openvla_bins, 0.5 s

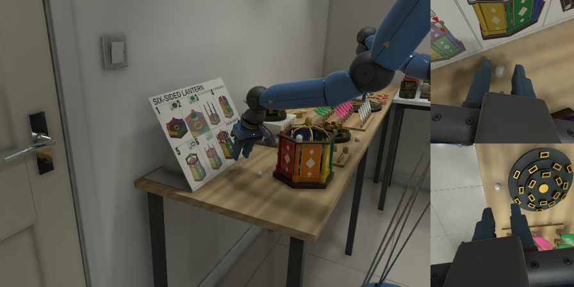R 563 -184 1386, 0 94 33, -90 -15 42, 24. L 84 36 1178, -20 74 64, 87 -17 46, 31. Base. Camera 489, 0 -94 -34

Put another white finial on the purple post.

128 128 128 128 128 128 66 128 131 129 130 127 129 84 128 128 128
